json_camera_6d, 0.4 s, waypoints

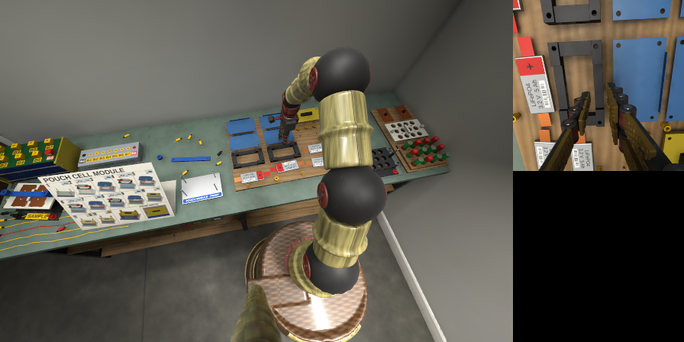R 144 -167 1038, -1 46 89, -20 -87 45, 25. Camera 942, 0 -45 -89
{"arm": {"position": [0.144, -0.167, 1.038], "rotation": [-0.980, 0.172, -0.095, -0.196, -0.872, 0.449], "gripper": 0.025}}

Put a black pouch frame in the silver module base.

{"arm": {"position": [0.144, -0.165, 1.043], "rotation": [-0.980, 0.178, -0.092, -0.201, -0.874, 0.442], "gripper": 0.025}}
